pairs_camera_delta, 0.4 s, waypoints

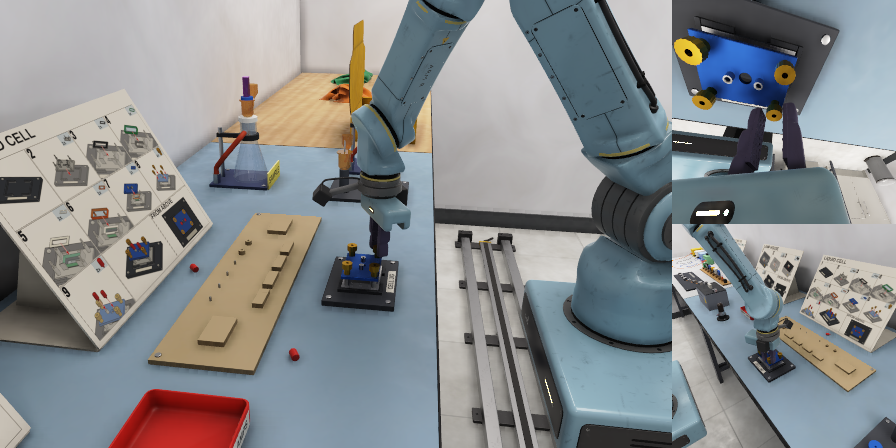R 66 30 933, -2 91 41, -31 -39 86, 21. Base. Camera 459, 1 -92 -40

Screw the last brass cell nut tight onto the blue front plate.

position x=-7 y=+3 z=-5 rotation rx=+0.2 ry=-49.5 rz=-21.9 | base forward=+0 left=+0 turn_left=+0.0
